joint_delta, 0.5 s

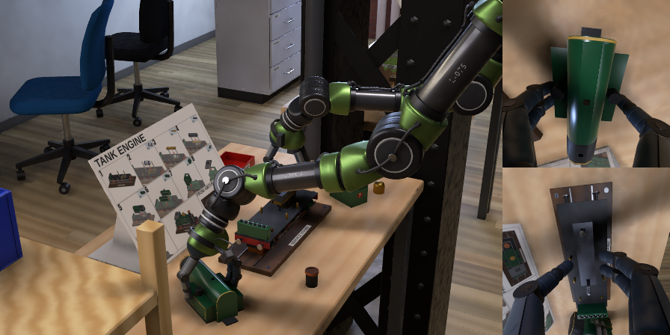R joints -25 20 73 -19 -57 -150, 611 -2 988, 0 0 -100, -100 0 0, 38, tips 0 -28 145, 12 27 147, -12 27 147. L joints 10 23 51 -38 -53 -112, 613 368 889, 0 0 -100, 50 87 0, 86, tips 0 51 145, 12 -52 146, -12 -52 147. Torso joints 830. Base. Camera -81 1423 1756, 44 -79 -42, -88 -48 -2

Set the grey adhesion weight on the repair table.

R499503462488530521499t500500500i500500500m500501500 L499475599530441447515t500508500i500494500m500494500
